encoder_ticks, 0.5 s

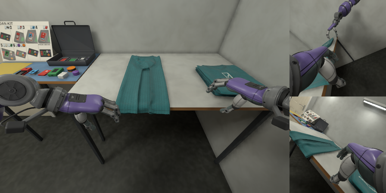R joints -11 89 40 127 59 -24 30, 521 -269 103, 42 19 -89, 81 36 46, 70, tips 15 4 125, 21 89 125, 4 89 125, -13 90 121. L joints 96 72 -62 124 109 -48 -37, 440 135 70, 10 -24 -96, -23 94 -26, 70, tips 15 -4 125, 21 -90 125, 4 -89 125, -12 -90 122. Torso joints 292. Base. Head 0 40. Camera 206 0 383, 77 0 -64, 0 -100 0
1924,3056,2503,3495,2715,1771,2393,70,15,4,125,21,89,125,4,89,125,-13,90,121,3138,2870,1342,3454,3291,1498,1629,70,15,-4,125,21,-90,125,4,-89,125,-12,-90,122,292,0,0,2048,2047,2503

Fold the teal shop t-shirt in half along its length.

2022,3024,2298,3579,2116,1832,2906,70,15,4,124,21,89,125,4,89,126,-13,90,121,3071,2953,1304,3510,3164,1741,1788,70,15,-4,124,21,-89,126,4,-89,125,-12,-90,122,292,0,0,2048,2047,2503
